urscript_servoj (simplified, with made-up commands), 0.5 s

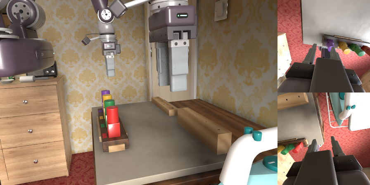R joints 21 17 32 98 1 32 -22, 407 -324 229, 3 0 -100, 0 -100 0, 48. L joints -5 10 39 114 2 18 3, 347 160 196, 1 -1 -100, -1 -100 1, 49. Torso joints 807. Base. Camera 262 -658 291, 23 95 -22, 97 -25 -4
right: servoj([0.3738, 0.2934, 0.5622, 1.7073, 0.0093, 0.5515, -0.3803])
right: rq_move(124)
left: servoj([-0.0920, 0.1724, 0.6733, 1.9815, 0.0286, 0.3067, 0.0564])
left: rq_move(123)
set_torso([0.807])
set_base([0.000, 0.000, 0.0000])

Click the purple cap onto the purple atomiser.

right: servoj([0.3738, 0.2918, 0.5627, 1.7092, 0.0080, 0.5501, -0.3791])
left: servoj([0.0629, 0.1720, 0.5783, 1.9093, 0.0045, 0.4779, -0.0746])
set_base([0.000, 0.000, -0.0002])
